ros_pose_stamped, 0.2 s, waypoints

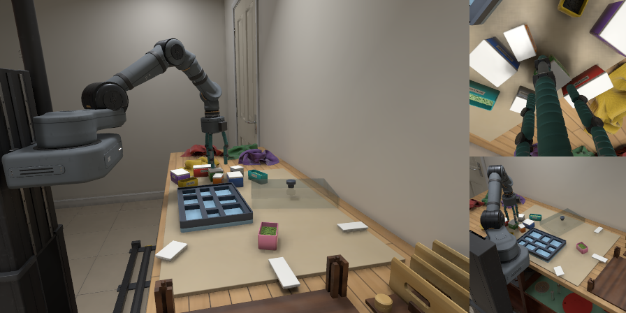R 479 409 91, 3 0 -100, -100 -8 -3, 71. Base. Camera 355 -786 396, 17 96 -23, 98 -18 -3
pose: {position: {x: 0.4788, y: 0.4089, z: 0.0906}, orientation: {x: -0.736, y: 0.677, z: -0.011, w: 0.009}}
gripper: {position: 0.0705}
base: {forward: 0.0000, left: 0.0000, turn_left: 0.000}

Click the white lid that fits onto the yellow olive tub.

pose: {position: {x: 0.5049, y: 0.3702, z: 0.1106}, orientation: {x: -0.732, y: 0.680, z: -0.025, w: 0.018}}
gripper: {position: 0.0661}
base: {forward: 0.0000, left: -0.0001, turn_left: 0.000}
